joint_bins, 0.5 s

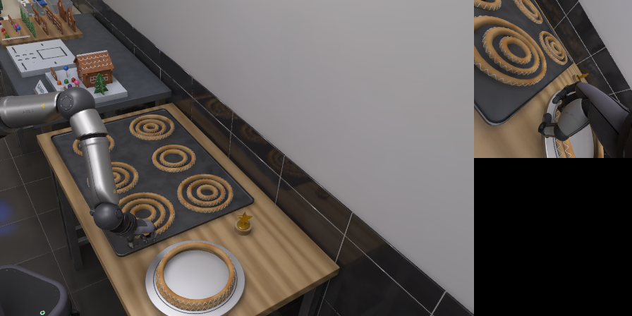R joints 148 62 -93 90 -86 64 46, 78 -620 61, 0 -1 -100, 89 -45 0, 13, tips 14 21 90, 14 58 91, 5 37 62, -8 34 55. Torso joints 772. Base. Camera -652 -1095 1022, 77 23 -60, 35 -93 9

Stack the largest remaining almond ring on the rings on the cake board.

128 122 143 138 93 138 81 43 128 128 128 128 128 128 128 128 128 128 128 128 129 128 128 128
